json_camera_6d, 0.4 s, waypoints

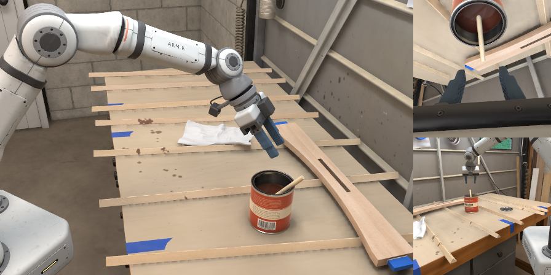R 162 20 999, 56 80 22, 35 -47 81, 50. Camera 1660, 0 -87 -50
{"arm": {"position": [0.162, 0.020, 0.999], "rotation": [-0.751, 0.371, 0.547, 0.355, -0.472, 0.807], "gripper": 0.050}}

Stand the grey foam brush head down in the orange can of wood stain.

{"arm": {"position": [0.143, -0.029, 0.979], "rotation": [-0.744, 0.379, 0.550, 0.356, -0.473, 0.806], "gripper": 0.050}}
